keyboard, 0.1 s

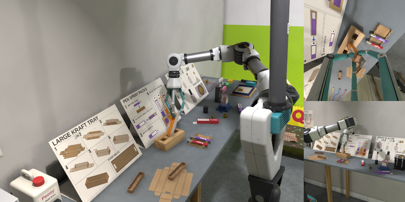R 87 654 1345, -4 97 -24, 78 -12 -61, 19, tips 0 -6 199, 17 9 199, -20 11 199. Base. Camera 1621, -2 39 92, 100 5 0

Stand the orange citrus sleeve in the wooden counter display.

> a8 f5 s1 l3 x14
